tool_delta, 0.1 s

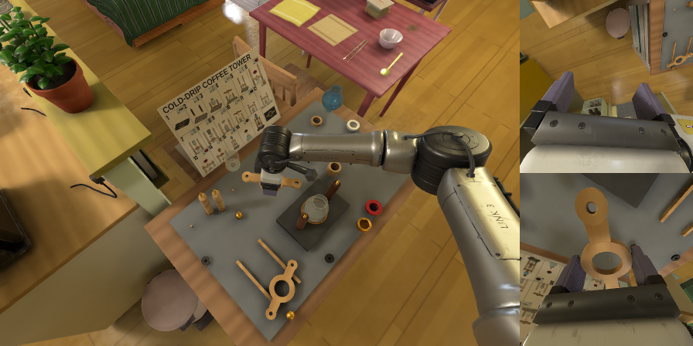R 34 664 315, 0 100 1, -15 1 -99, 73. L -525 268 -22, 0 100 0, 97 0 25, 94. Base. Head -15 63. Camera 838, 0 89 45, 100 0 0

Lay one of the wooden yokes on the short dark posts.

R553509483499500460487 L500500500 B500500500 E501500
